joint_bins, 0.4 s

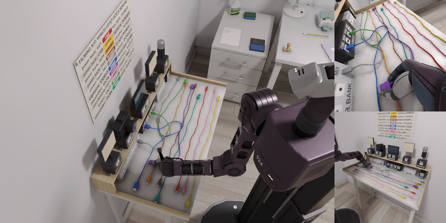R joints 3 -7 28 80 -44 -68 172, 363 -376 800, 58 -55 -61, -81 -26 -53, 14, tips 13 20 104, 12 56 106, 6 37 62, -8 33 56, -18 33 51. Torso joints 823. Base. Camera 555 289 2048, -22 -58 -78, -93 36 0

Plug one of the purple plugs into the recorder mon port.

127 127 128 132 128 126 126 87 128 128 128 129 131 127 128 128 128 128 128 128 128 128 128 128 128 128 128
